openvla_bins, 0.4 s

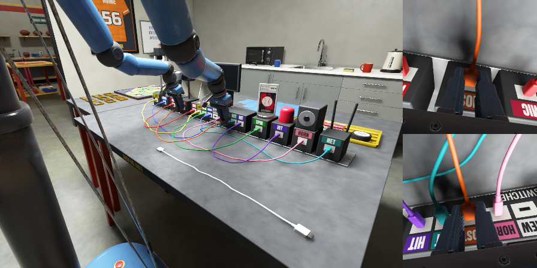R 110 -74 981, 27 76 60, -71 -26 65, 19. L -118 -160 1189, 26 76 59, -71 -26 65, 19. Base. Camera 377, -1 -92 -39

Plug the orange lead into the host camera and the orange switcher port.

128 128 128 128 128 128 81 128 128 128 128 128 128 81 128 128 128
